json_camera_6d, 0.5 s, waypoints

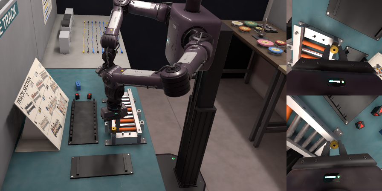R -198 -40 1546, -8 84 53, -87 -32 37, 26. L -137 155 1250, -8 84 53, -88 19 -44, 26. Base. Camera 898, 8 -84 -53
{"right": {"position": [-0.198, -0.040, 1.546], "rotation": [-0.478, 0.438, -0.761, -0.874, -0.318, 0.366], "gripper": 0.026}, "left": {"position": [-0.137, 0.155, 1.250], "rotation": [0.471, 0.504, -0.724, -0.878, 0.193, -0.437], "gripper": 0.026}, "base": [0.000, 0.000, 0.000]}

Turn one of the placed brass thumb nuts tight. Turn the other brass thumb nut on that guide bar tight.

{"right": {"position": [-0.198, -0.039, 1.547], "rotation": [-0.994, -0.105, 0.014, 0.068, -0.531, 0.845], "gripper": 0.016}, "left": {"position": [-0.137, 0.155, 1.249], "rotation": [-0.615, 0.380, -0.690, -0.784, -0.385, 0.487], "gripper": 0.016}, "base": [0.000, 0.000, 0.000]}
